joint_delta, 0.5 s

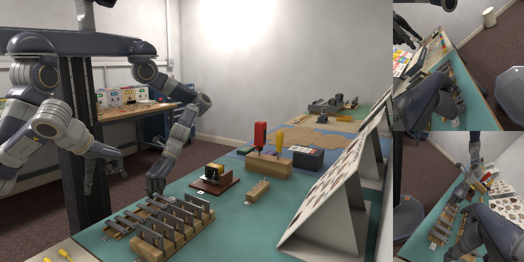R joints 73 33 -69 115 77 -106 -59, 332 -172 164, 0 5 -100, 0 100 5, 71, tips 15 -12 123, 15 105 124, 6 44 74, -10 40 66, -21 39 59. L joints 57 56 -122 107 71 -41 -38, 297 38 22, 0 -4 -100, 0 100 -4, 15, tips 15 -26 124, 15 -68 125, 6 -44 74, -10 -40 66, -21 -39 60. Torso joints 629. Base. Camera 934 -541 479, -59 77 -25, 79 61 -2

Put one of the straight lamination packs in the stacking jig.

R500500500500500500500499t500500500i501500500m500500500r500500500l500500499 L500500500500499500501492t500494500i500505500m500500500r500500500l500500500 B500500500
